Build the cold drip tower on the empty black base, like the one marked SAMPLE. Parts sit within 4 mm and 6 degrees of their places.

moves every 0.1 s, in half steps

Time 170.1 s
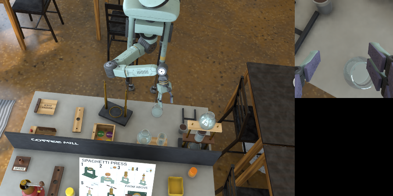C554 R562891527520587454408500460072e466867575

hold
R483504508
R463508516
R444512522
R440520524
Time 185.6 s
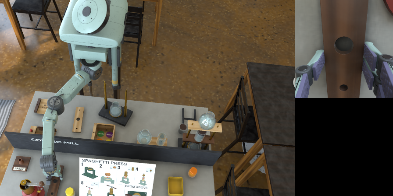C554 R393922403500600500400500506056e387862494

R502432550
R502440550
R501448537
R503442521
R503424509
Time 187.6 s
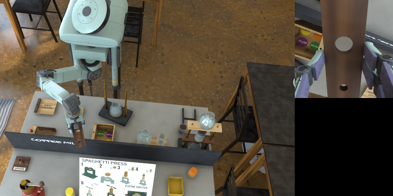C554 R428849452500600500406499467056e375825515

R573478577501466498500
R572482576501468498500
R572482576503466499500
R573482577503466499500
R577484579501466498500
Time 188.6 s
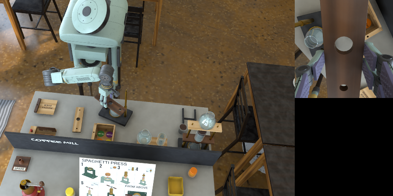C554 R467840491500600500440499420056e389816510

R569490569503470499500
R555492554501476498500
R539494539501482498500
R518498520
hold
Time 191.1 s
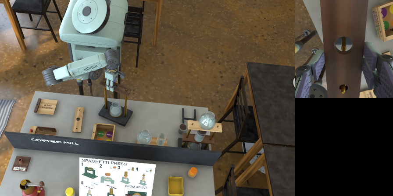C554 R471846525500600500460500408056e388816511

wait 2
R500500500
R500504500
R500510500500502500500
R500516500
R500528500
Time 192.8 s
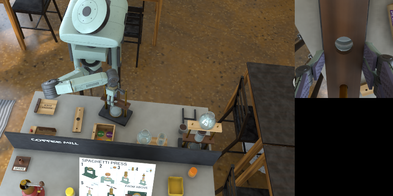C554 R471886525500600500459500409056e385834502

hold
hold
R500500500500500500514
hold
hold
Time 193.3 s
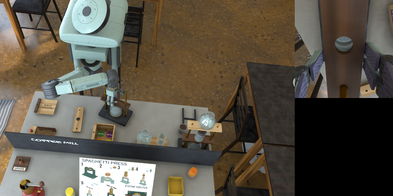C554 R471887525500600500459500409064e385834502

hold
hold
hold
R500498500
R500482500
R498468496
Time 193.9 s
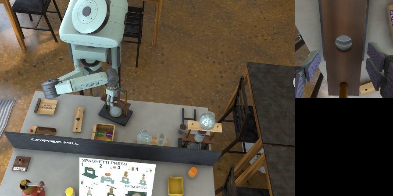C554 R471884525500600500459500409070e385833502

R490474479
R481486458
R476494440
R475498434498500499504
R489498442
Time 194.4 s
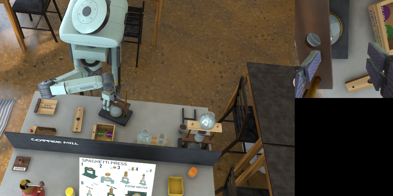C554 R466881514500600500459501409070e378838505

R509494451498502496500
R541486451496504492500
R566480443493506488500
R582476440492506487500
R591476441491506484500e560490466
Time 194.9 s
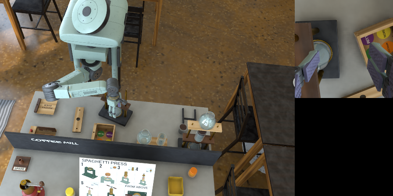C554 R480877497509600496456500410074e385837500

R594478443491508484500
R599480444491508484500
R600482450490508483500
R602484451490506483500
R603488452490506483500
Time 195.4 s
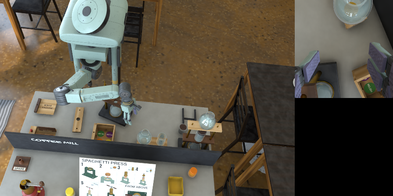C554 R506872483522597488450500413074e403834492

R603492456491508484500
R606498461491508484500
R607502464490508483500e576506484
R606510466489508485500
R606518466489506485500
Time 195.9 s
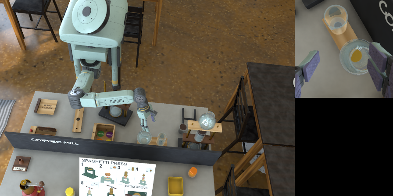C554 R534873471532592478444500417074e424834487

R596532469489506485500
R586546474491506484500
R558548482493506488500
R532542488494504491500
R512524496
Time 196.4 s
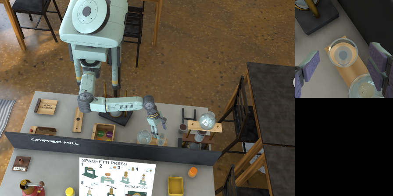C554 R550884466539587471440500420074e436839485

hold
R502500501
hold
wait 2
R502514497
R506530495
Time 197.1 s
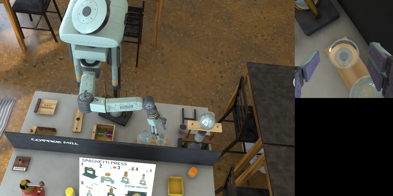C554 R551885466540587470440500420074e436840485

R510544492
R512550493
R509546494
R508536496
R504518498
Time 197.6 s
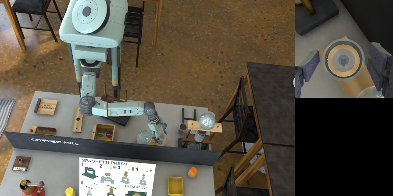C554 R553896464540587470440500420074e438846483

hold
hold
R498500499500500500470
hold
R500500500
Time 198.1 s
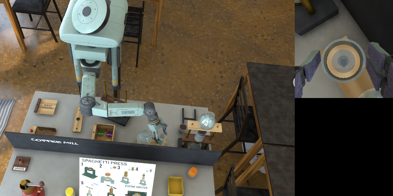C554 R553897464540587470440500420067e438846483

hold
hold
hold
hold
hold
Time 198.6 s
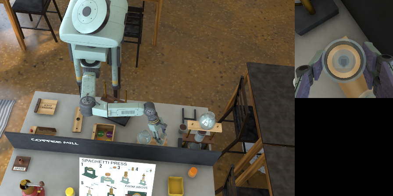C554 R553897464540587470440500420055e438846483

hold
hold
R500480500
R500458500
R498442503
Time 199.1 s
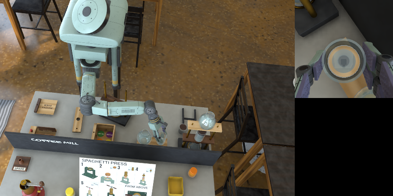C554 R553893464540587471440500420054e438844484

R493432510498502499500
R480424522
R468418536500502500500
R454416546e467476506
R443420548502504501500e462490503
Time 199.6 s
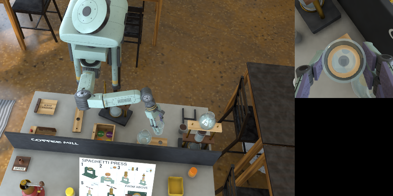C554 R545871472540586469439500421054e433835486

R428430545e448486505
R416440537500504500500e432480511
R404456524500504500500
R396472511
R393482500502502501500
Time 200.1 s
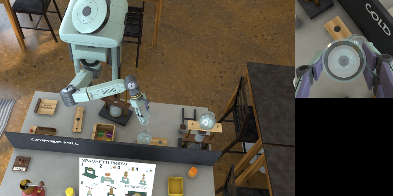C554 R521858480539586468436500423054e413832490

R400486494502504501500
R420484496
R446484502
R473490504
hold
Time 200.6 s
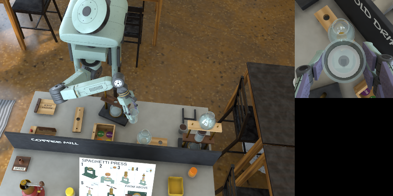C554 R505855480538587468435500424054e397834494

hold
hold
hold
B498501499
B494505498
B488510496
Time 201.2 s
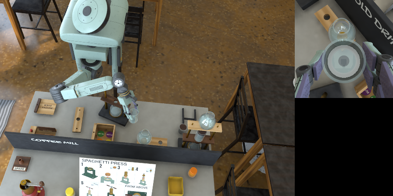C554 R506855481538587468435500424054e398834496

B482515493
B476520490
B471525489
B466529487
B461533485
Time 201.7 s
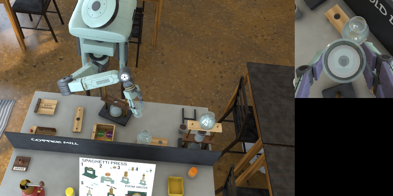C554 R513855490537587466432500426054e406834510

B457537483
B454539482
B452540481
B450542481
B449544480
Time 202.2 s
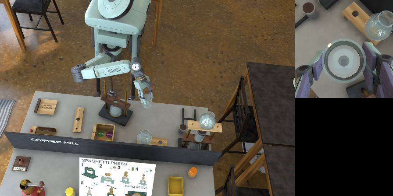C554 R529855511534587464427500432054e421834535

B449544480
B449544480
B450543480
B452541481
B454539482
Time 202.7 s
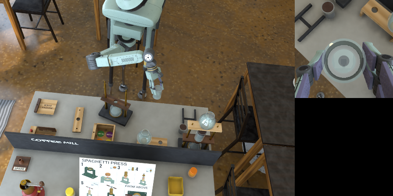C554 R545855529531587461422500437054e440834561

B458535484
B462532485
B467528487
B471524489
B477520491
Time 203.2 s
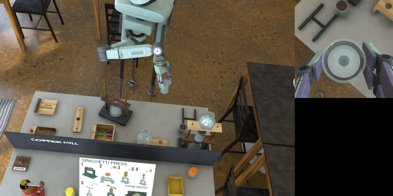C554 R558855541529587460419500441054e455834579

B484514493
B490509496
hold
hold
hold
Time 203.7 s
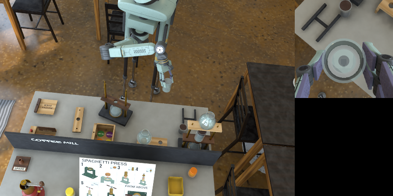C554 R560855543529587459418500442054e459834584

hold
hold
R481500499500506500500
R456500497500514500500
R426500495500522500500
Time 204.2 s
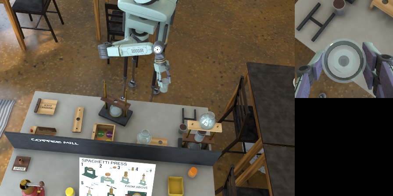C554 R554855542526586457415500448054e456834586

R404500495500528500500
R391502496500532500500
R390502495502534501500e443512558
R391502493502534501500e452512557
R391502493502534501500e455512559
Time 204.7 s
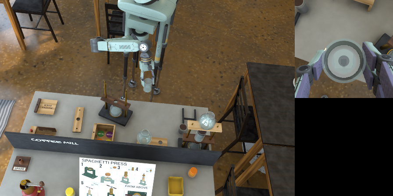C554 R525856541513587452403501476054e441837601

R388502494500534500500e458512561
R388502494500534500500e462514559
R390502495502534501500
R391502493501534503500
R394502493499534502500
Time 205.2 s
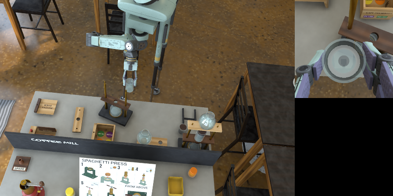C554 R495856540497587451400501507054e431841618

R398502493500532500500
R420502493500524500500
R447502493500516500500
R475500495499510502500
hold
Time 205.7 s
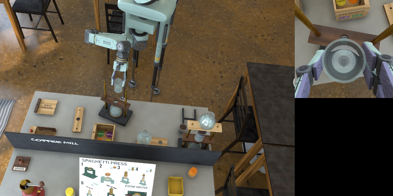C554 R480857539489587451403501523054e428842626

R500500500
hold
hold
hold
R497500483
R492502463
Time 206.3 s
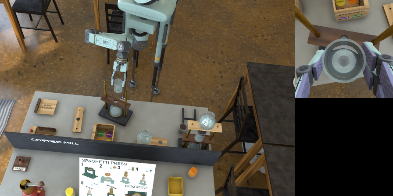C554 R479857537489587451403501524054e428842626

R488508443
R486512432500500500500
R488520446
R493528471500500500500
R498534489e495528494
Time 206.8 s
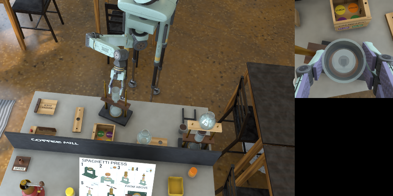C554 R476861524489587452403501524054e430843618

R498540499e493528500
R500538500
R500530500
R502516501
hold
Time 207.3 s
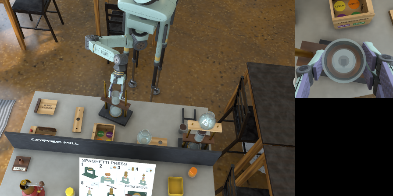C554 R476870524489587452403501524054e429848619

hold
hold
R500502500500500500514
hold
hold
hold
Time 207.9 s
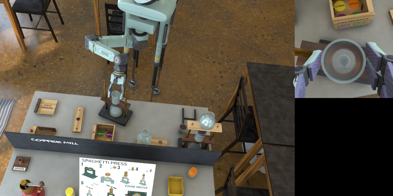C554 R476871524489587452403501524068e429849619

R499496502
R500482510
R504464519500500500508
R506450526
R510450528
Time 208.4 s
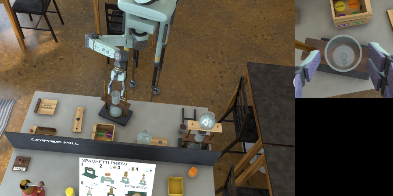C554 R477864527489587452403501524074e429845620

R526460523
R549472514
R579488505500496500500
R602496500500490500500
R611506494500486500500e537482438
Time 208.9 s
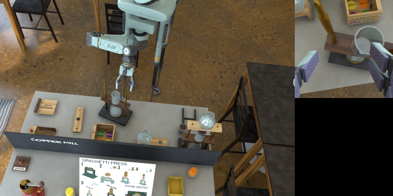C554 R493857530490587451402501521077e434837614

R610512488500484500500e541488433
R609522482498484499500e542494435
R604528479497484501500e545494438
R603536476497482501500e547500438
R601540472498482499500e547508438
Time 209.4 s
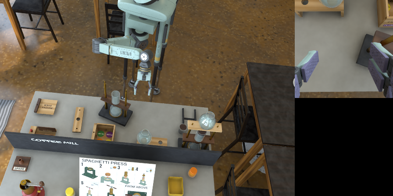C554 R522864525497586449400500506077e446835596

R598542470498482499500e552512439
R596544469498482499500
R595546468498482499500
R593546467497482498500
R596548466497482498500
